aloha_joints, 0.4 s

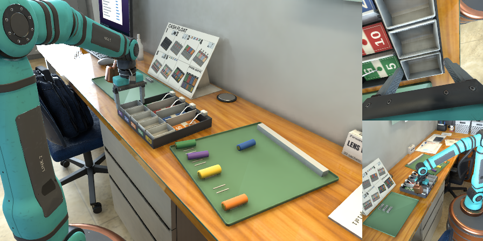R joints -52 -1 115 0 66 -50, 403 441 53, 0 0 -100, -98 -21 0, 97. Camera 198 -577 561, 34 80 -50, 92 -39 0
[-0.910, -0.011, 2.010, 0.002, 1.144, -0.870, 0.88]

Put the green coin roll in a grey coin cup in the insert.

[-0.854, -0.058, 1.996, 0.001, 1.203, -0.708, 0.88]
